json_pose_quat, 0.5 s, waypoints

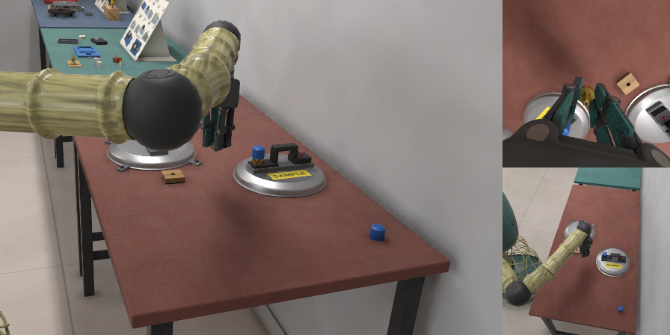R 714 -217 140, 1 -1 -100, -38 92 -1, 23. Camera 130 -1344 605, 48 79 -39, 87 -49 7
{"arm": {"position": [0.714, -0.217, 0.140], "rotation": [0.003, -0.194, 0.981, -0.004], "gripper": 0.023}}

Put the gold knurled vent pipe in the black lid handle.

{"arm": {"position": [0.694, -0.040, 0.168], "rotation": [0.003, -0.349, 0.937, 0.001], "gripper": 0.001}}
